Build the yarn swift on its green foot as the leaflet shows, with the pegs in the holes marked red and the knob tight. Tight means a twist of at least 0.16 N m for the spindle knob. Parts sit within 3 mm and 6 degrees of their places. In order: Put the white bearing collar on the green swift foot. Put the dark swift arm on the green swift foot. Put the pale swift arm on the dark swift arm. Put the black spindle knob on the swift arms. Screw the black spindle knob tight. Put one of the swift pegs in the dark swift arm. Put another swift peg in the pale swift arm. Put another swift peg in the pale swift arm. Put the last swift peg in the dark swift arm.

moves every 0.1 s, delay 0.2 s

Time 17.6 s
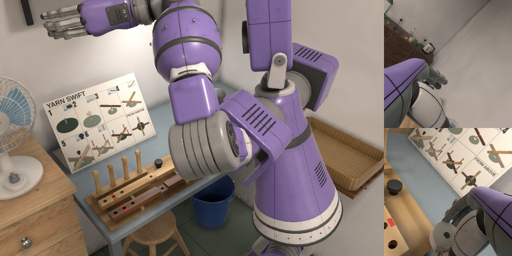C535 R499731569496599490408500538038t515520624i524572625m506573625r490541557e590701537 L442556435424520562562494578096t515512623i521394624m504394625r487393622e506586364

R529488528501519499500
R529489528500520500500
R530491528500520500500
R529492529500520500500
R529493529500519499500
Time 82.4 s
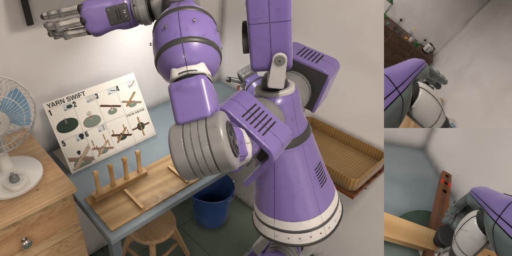C535 R565727634501600500528500596040t515519624i524574625m506575626r490540564e592696545 L442556435424520562562494578096t515512623i521394624m504394625r487393622e506586364

R501499501499442501500
R501499501499442502500
R501499501499443502500e504471530
R501499502500443502500r500500501
R500499502500446501500t500502500i500498500m500497500
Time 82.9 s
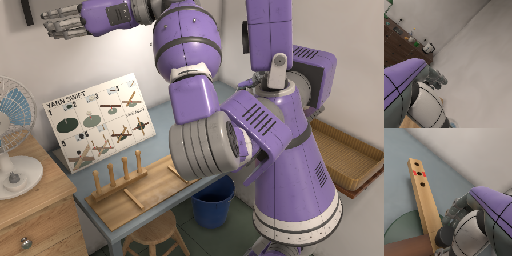C535 R565728634502600500424501564040t515519624i524574625m506575626r490540565e613685551 L442556435424520562562494578096t515512623i521394624m504394625r487393622e506586364

R501498502500465501500t500505500i500495500m500494500
Rt500505500
R501499499t500505500i500496500m500494500
R500500499499503500500t500504500i500496500m500494500
R500500500499521500500t500504500i500496500m500499500
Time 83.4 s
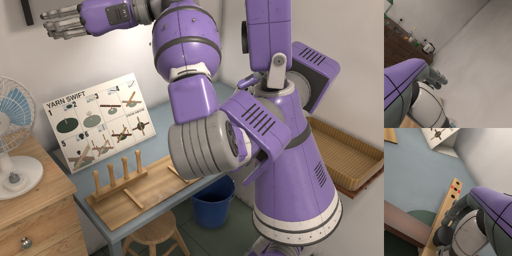C535 R565727635500600501400500508031t515523624i524569625m506569626r490540566e605674565 L442556435424520562562494578096t515512623i521394624m504394625r487393622e506586364

R500501500500542500500i499499500m500497499
R501501499500555500500t502517495i499494498m500492496r500501498e525529463
R500500499500558500500t504528490i498488496m500486494r500500497
R500500500501560500500t505531488i498484495m499483493r500500497e495529471
R499500500501559500500i497483495m499482493r500500497
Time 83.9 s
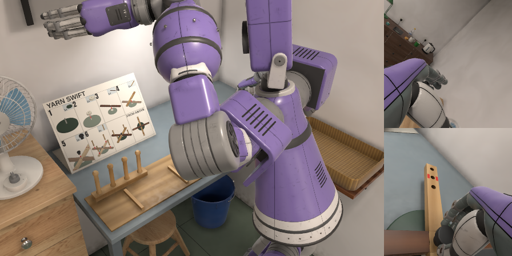C535 R565727634501600499421501561026t514527624i524568625m506568626r490540565e613681556 L442556434424520562562494578096t515512623i521394624m504394625r487393622e506586364

R499500500501558500500r500500497
R499500500501560500500r500500497
R499500501500559499500t505530488r500500497
R499500501500560499500
R499500501500559499500r500501497
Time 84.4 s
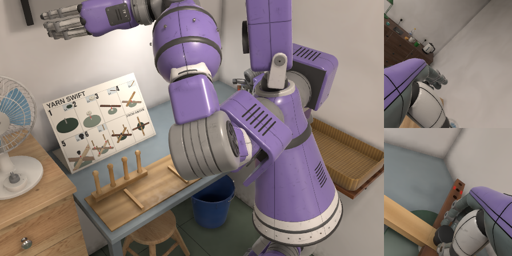C535 R565727634499600500513500599024t514527624i524567625m505566625r490540560e602694546 L442556435424520562562494578096t515512623i521394624m504394625r487393622e506586364

R499500500500560499500
R499500500500559499500
R499500500500557499500t504532488m500485494r500501499
R499499500500538498500
hold
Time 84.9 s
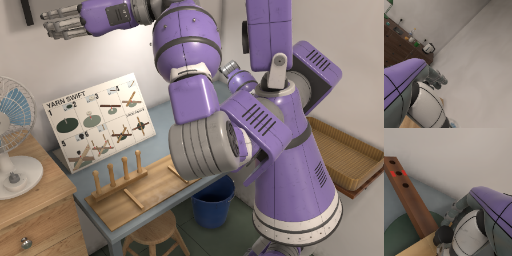C535 R565727634499600500592501539024t515527624i524567625m505566625r490541557e573690553 L442556434424520562562494578096t515512623i521394624m504394625r487393622e506586364

Rm500484493r499501499
R500500500500500500500
Rt503525491i498487496m500487495
Rt501510498i499495499m500495499r501500500
Rt500499500i500501500m500501500r501499501
Rt500499500i500501500m500501500
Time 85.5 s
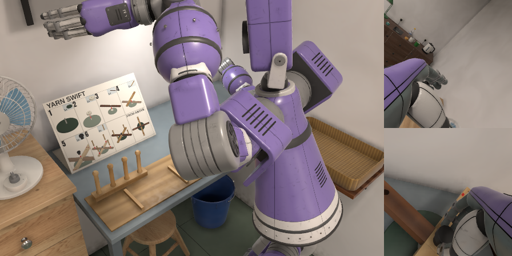C535 R565727634500600500599500516025t514527624i523567625m505566626r490543556e565682559 L442556435424520562562494578096t515512623i521394624m504394625r487393622e506586364

R500500500500497500500t500499500i500502500m500502500
R500500500500479500500t500498500i500502500m500502500
R500501500500458500500t500495500i500505500m500505500r500500501e535531477
R501501500500445500500t501494500i500506500m501506499r500499505
R501499500500443501500t501496500i500503500r500499505
R501500500500441501500m501502499r500499506
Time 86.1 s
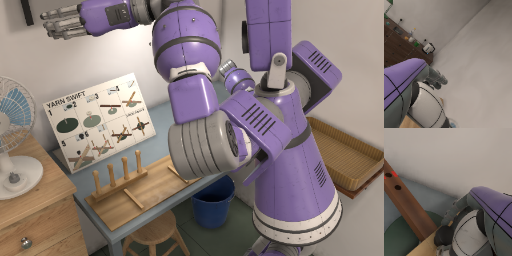C535 R565727634500600500590500544033t514523624i524571625m505570626r490542557e572689554 L442556435424520562562494578096t515512623i521394624m504394625r487393622e506586364

R500500500500441501500r500499505
R501500500500441501500e558495494
R501499500500442501500
R501499500500441501500
R500499501500442502500
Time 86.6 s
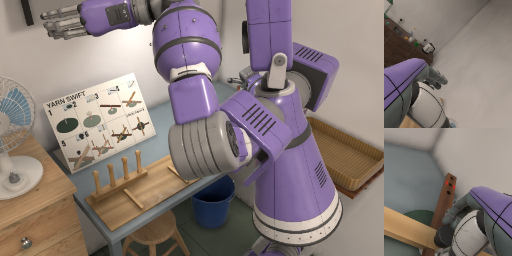C535 R565728634501600499509501600041t515519624i524574625m506575625r490540565e599695546 L442556434424520562562494578096t515512623i521394624m504394625r487393622e506586364

R501498502500441502500e521470523
R501499502500441502500
R501499502500443501500
R501499502499445501500t500502500i500497500m500499500
R500497502499463502500t500505500i500495500m500496500
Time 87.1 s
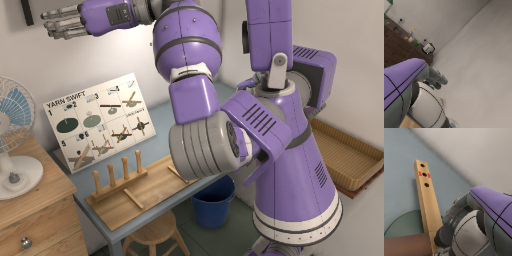C535 R565728634501600500418501557041t515519624i524574625m506575625r490540566e614681555 L442556434424520562562494578096t515512623i521394624m504394625r487393622e506586364

R500497501i500495500
R501500499500498500500t500504500i500495500m500496500
R501500500500504500500t500504500i500495500m500496500
R500500500500521500500t500504500i500495500m500496500
R500501500500542499500t500501500i500500499m500496500e528523471
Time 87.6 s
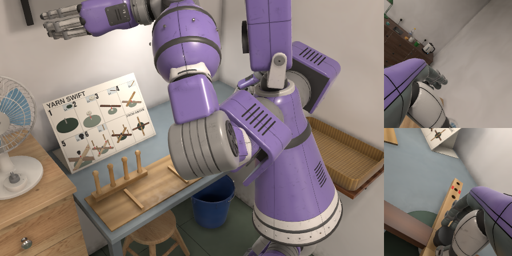C535 R565727634500600500400500508031t515523624i524569626m506571625r490540566e606673565 L442556435424520562562494578096t515512623i521394624m504394625r487393622e506586364

R501500499500554500500t500499500m500496500
R501500499500557500500t502511498i499492499m500496499e515526468
R500500500501558500500t503523493i498486497m499490496r500500497
R500501500501558500500t504532488i497481495m499484493
R500501500501559500500i497482494r500500497
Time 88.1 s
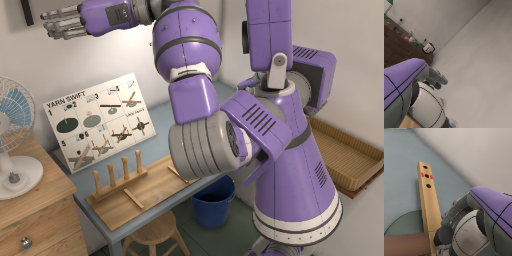C535 R565727634501600499427501569028t515525624i524568625m507569626r490540566e616682553 L442556434424520562562494578096t515512623i521394624m504394625r487393622e506586364

R500501501500558500500i497481494m500484494r500500497
R500501501500558499500
R501501501500560499500t503531488r500500497
R501501500500558499500
R500501500499559499500r500501497
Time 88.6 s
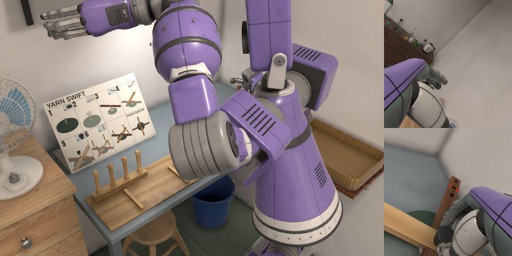C535 R565727634499600500522501598024t515527624i525566626m507567625r490540561e599694547 L442556434424520562562494578096t515512623i521394624m504394625r487393622e506586364

R500501500499560499500
R500501500500556499500t503527490i497485495m499487495
R500500499500538499500t502512497i499494498m500495498r500500501
R500500499500517499500t501500500i500501500m500501500r500499501
Rt500499500i500501500r500499501
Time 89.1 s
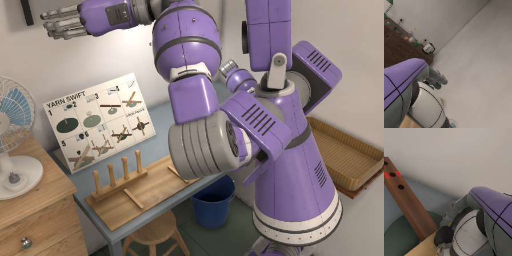C535 R565727635499600500595501530024t514527624i525565626m507567625r490541557e570686557 L442556435424520562562494578096t515512623i521394624m504394625r487393622e506586364

R501501499500497500500t500498500i500501500m500501500
R500501500500480500500t500498500i500502500m500502500
R500501500500460500500t500496500i499504500m500504500r500500501
R500500500500446500500t500494500i499507500m500506500r500500504e549530475
R501499500500441500500t501496500m500504500r500500505
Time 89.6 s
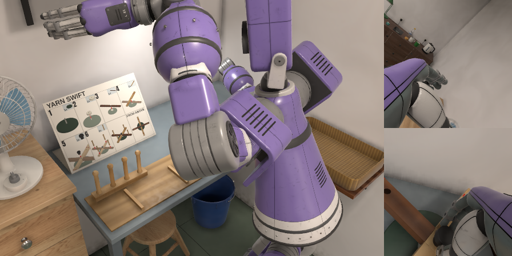C535 R565727634500600500597500525030t514524624i525568626m507570626r490540558e569685558 L442556435424520562562494578096t515512623i521394624m504394625r487393622e506586364

R501499500500441501500i499503500m500501500r500500505
R501500500500442501500r500500504
R500499501500441501500
R500499501500440501500
R500498501500441501500
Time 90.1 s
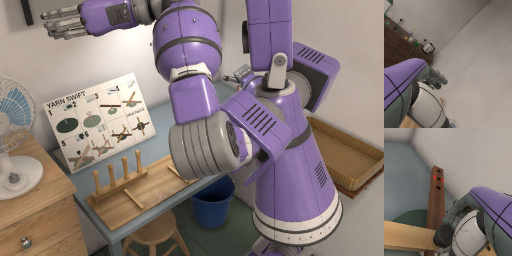C535 R565728634500600499542500591041t515519624i524575626m507575626r490540564e595695547 L442556434424520562562494578096t515512623i521394624m504394625r487393622e506586364

R501499501500442502500
R501498501500442502500i500499500
R501498501500443502500
R500498502500443502500
R500499502500444502500i500498500m500499500
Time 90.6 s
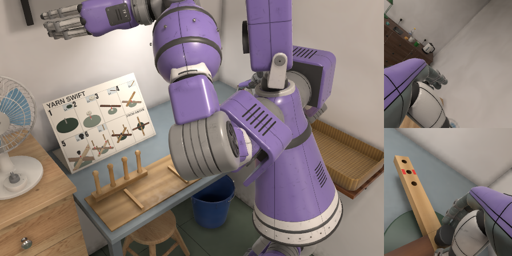C535 R565728634502600499435502576041t515519624i523575626m507574626r490540566e616683552 L442556435424520562562494578096t515512623i521394624m504394625r487393622e506586364

R500497502500458502500t500505500i500494500m500494500
R500497501500481501500i500493500
Rt500505500i500493500m500494500
Rt500504500i500493500m500494500
R500500501500515500500t500504500i500498499m500499499
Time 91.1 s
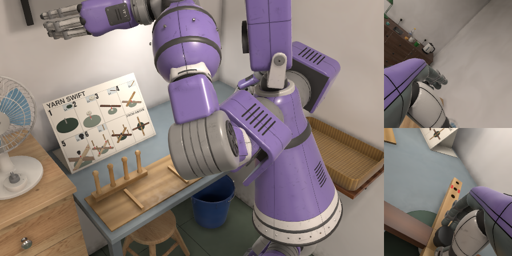C535 R565727634500600500400500508032t515522624i523569626m507570626r490540566e607672565 L442556435424520562562494578096t515512623i521394624m504394625r487393622e506586364

R500501501500537500500t500501500i500496499m500498499e527519475
R501501499500551500500t501513497i499491497m499493497r500500499e527528465
R501500499500556500500t503525492i498484495m499487495r500500497e513532465
R501500500500558500500t504532488i497481494m499483493
R500500500501558500500r500500497e485530476
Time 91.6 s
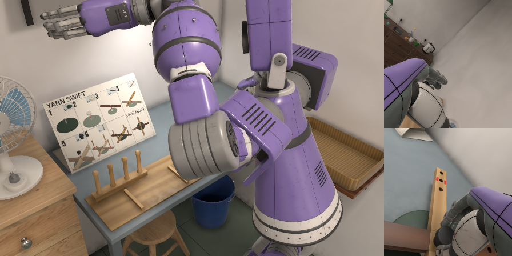C535 R565728634501600500412501547027t515525624i524567626m507568625r490540566e614678557 L442556435424520562562494578096t515512623i521394624m504394625r487393622e506586364

R500500500501558500500i497481494m499483494r500500497
R501500500501559500500m499483493
R501500500500561499500r500500497
R500500500500559499500
R500500500500560499500t504530488r500501497
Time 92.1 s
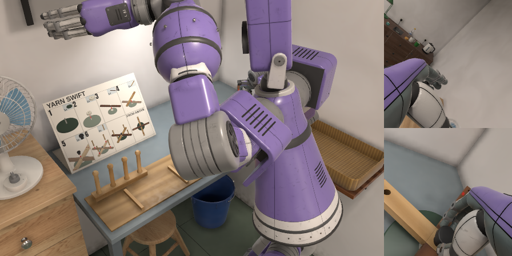C535 R565728634499600500494500600025t515527624i525566626m506567625r490540561e605693547 L442556435424520562562494578096t515512623i521394624m504394625r487393622e506586364

R500500500500559499500
R500500500500558499500
R500500500500559499500t505531488m499484494r500501499
R499499499499547499500
R499499499499525499500
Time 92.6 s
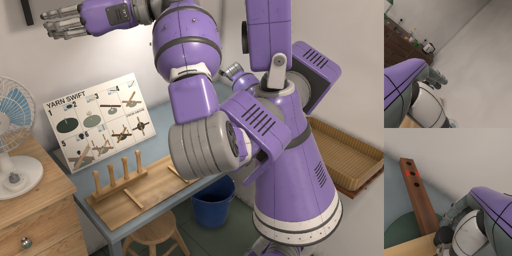C535 R565728635499600500583501556025t515526624i525565626m506566625r490541557e577691552 L442556435424520562562494578096t515512623i521394624m504394625r487393622e506586364

Rr499501499
hold
hold
Rt502517495i497490497m500492497
Rt499500500i500499500m500499500r501499501
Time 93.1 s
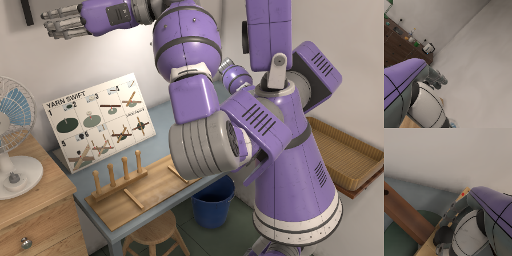C535 R565728634500600500599500516024t516526624i525565626m506566625r490543556e566682559 L442556435424520562562494578096t515512623i521394624m504394625r487393622e506586364

R499500499500499500500t500499500i500501500m500501500
R499500499500495500500t500499500i500501500m500501500
R499500500500477501500t500499500i500502500m500502500
R500501500500457501500t500497500m500502500e538530477
R501501500500445500500t500493500i499508499m500507499r500499503
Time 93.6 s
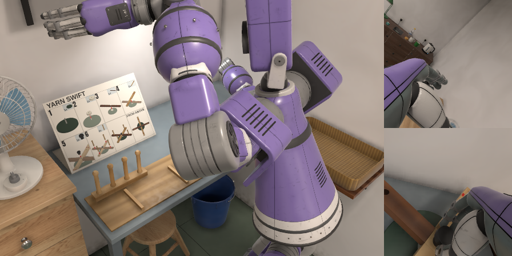C535 R565727634500600500598500518029t516524624i526568626m506568626r490542557e567683559 L442556435424520562562494578096t515512623i521394624m504394625r487393622e506586364

R501500500500441500500t499496500i499508499m500507499r500499505
R501500500500442501500i499505499m500504499r500499506
R501499500500442501500r500500506
R501499500501441501500i499499500e558493495
R501499501501442501500
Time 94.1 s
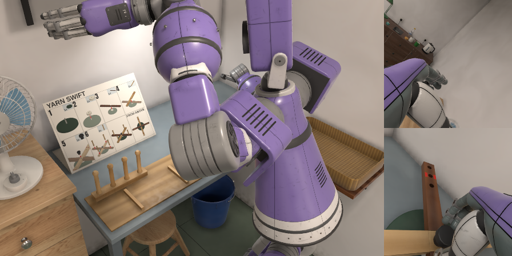C535 R565728634501600499555500583042t515519624i525575625m506575625r490541560e590695548 L442556434424520562562494578096t515512623i521394624m504394625r487393622e506586364

R501499501500442501500
R501498502499442501500m501499500
R501499502499443502500e519470522
R501499502500445502500
R501499502500444502500r500499501
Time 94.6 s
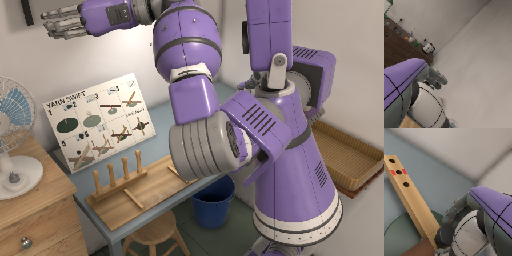C535 R565728634502600500446502584041t515519624i524575625m506575625r490541565e614686550 L442556434424520562562494578096t515512623i521394624m504394625r487393622e506586364

R501498502500445501500t500502500i500498500m500499500
R500497502500463502500t500505500i500495500m500496500
hold
Rt500504500i500495500m500496500
R501500500499503500500t500504500i500495500m500496500
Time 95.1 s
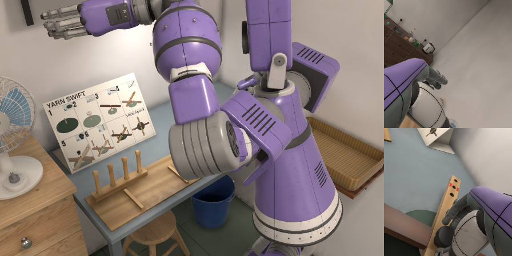C535 R565728634500600501401500510037t515520624i524573625m507573625r490540566e607673565 L442556435424520562562494578096t515512623i521394624m504394625r487393622e506586364

R501500500499521499500i500495500m500496500
R500501500500542499500t500504500i501500500m500496500e529522471
R500501499500553500500t501510498i499495499m499497499r500501499e522531463
R501500499501557501500t503522494i498489497m499491497r500500497e507534464
R500500500501557500500t505531488i497483495m499485494
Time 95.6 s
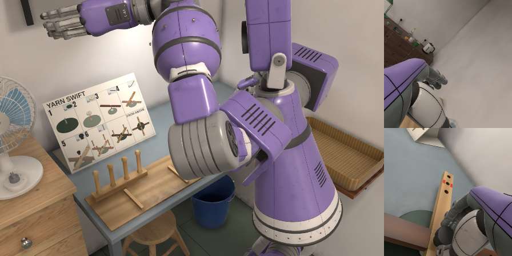C535 R565728634501600499406501535028t514524624i524568626m507568625r490540566e613676560 L442556435424520562562494578096t515512623i521394624m504394625r487393622e506586364

R500500500500558500500r500500497
R500500500500559500500t505530488i498481494m500483493r500500497e465527485
R500500501500560499500t505530489r500500497
R499500501500559499500r500500497
R499500500500558499500
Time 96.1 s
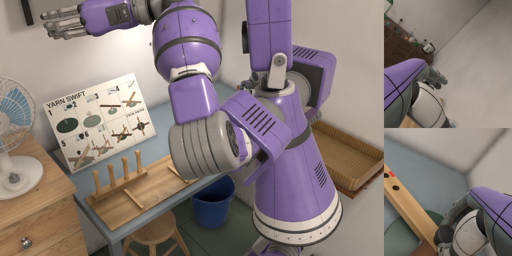C535 R565728634499600499480501598025t514528624i524567626m506567625r490540562e608691547 L442556435424520562562494578096t515512623i521394624m504394625r487393622e506586364

R499500500500559499500t505531488m498485494r500501497
R499500501500559498500
R499500501500559498500
R499500500499557499500m500486494r499501499
R499500500499540499500
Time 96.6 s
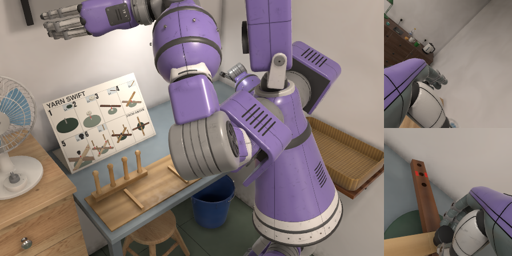C535 R565728634499600500567501574024t514527624i525566625m506566625r490541558e580693550 L442556434424520562562494578096t515512623i521394624m504394625r487393622e506586364

hold
R500500500500504499500t506532488i496483494r500501499
hold
R500500500t506526491i497485495m500488495r500501499
Rt505523493i498487496m500490496
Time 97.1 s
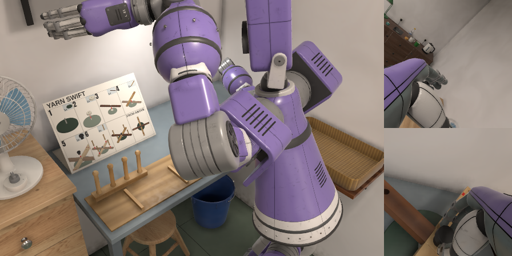C535 R565728634500600500599500516024t514527624i525566625m506566625r489542557e566682559 L442556435424520562562494578096t515512623i521394624m504394625r487393622e506586364

hold
Rt504520494i498489497m500492497
Rt501508498i499495499m500496499
R500500500500498500500t499500500i500501500m500501500
R500500501500482500500t500499500m500501500
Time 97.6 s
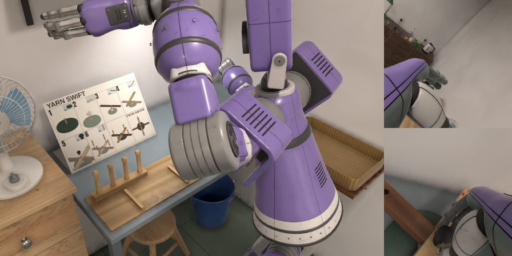C535 R565728634500600500599500516025t515526624i524567626m506566625r489543556e566682559 L442556434424520562562494578096t515512623i521394624m504394625r487393622e506586364

R500501501500460500500t500499500i500502500m500502500e534529479
R500501500500446500500t500498500i500502500m500502500
R501500499500442500500t500496500i500504500m500504500r500500501
R501500499500441501500t500493500i500505500m500506500r500498505
R501500500500440501500t500496500m500504500r500499505
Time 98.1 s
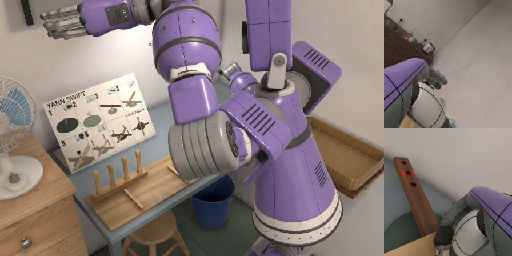C535 R565728634500600500575500566031t515523624i524570626m506570625r489543556e577691552 L442556435424520562562494578096t515512623i521394624m504394625r487393622e506586364

R500499500500441501500r500499505
R501499500500442501500t500501500r500499505
R501499501500442501500r501499504
R501499501500442501500r500499503
R501499501500442502500
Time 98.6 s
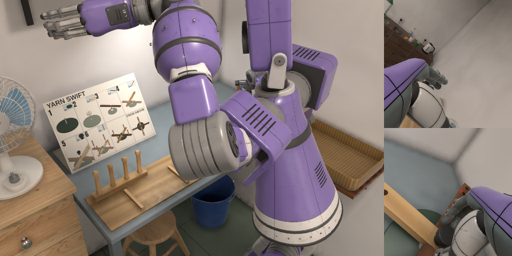C535 R565728634502600500479501598040t515519624i524574626m506574625r490541563e604693546 L442556434424520562562494578096t515512623i521394624m504394625r487393622e506586364

R501499501499442502500r500500501
R501499502499442502500
R500499502500443501500t500502500i499497500m501498500
R500498502500461502500t500505500i499494500m501495500
R501498501500483501500t500505500i500494500m500495500
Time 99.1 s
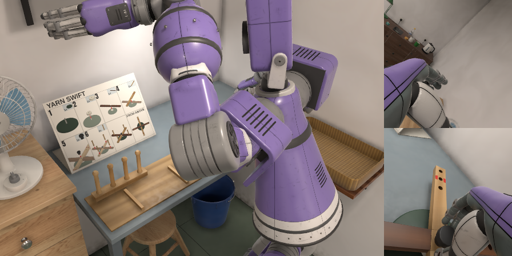C535 R565728634501600500405501532040t515519624i524574626m506574625r490541566e613678558 L442556434424520562562494578096t515512623i521394624m504394625r487393622e506586364

Rt500505500i500494500m500495500
R501500499500502500500t500504500i500494500m500495500
R500500500500516500500t500501500i500498500m500499500
R500500500500533500500t501510498i499493498m500495498e523519476
R501500500500545500500t503522493i498488496m499490496r500500497
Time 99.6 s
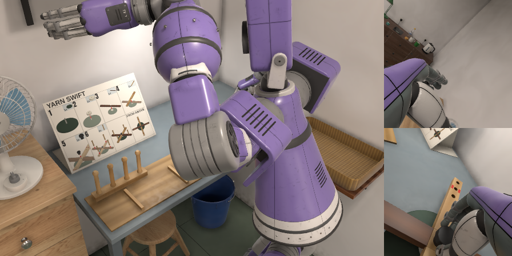C535 R565728634500600500401500511028t515524625i524567626m507568626r490541566e607673565 L442556434424520562562494578096t515512623i521394624m504394625r487393622e506586364

R501500500500549500500t505533488i497483494m499485494
R500500500500549500500t506531488r500500497e509521475
R500500501500548501500i497483494m499484493r500500497
R501500501500549500500t510529489
R502500501500551499500t513530489r500500497
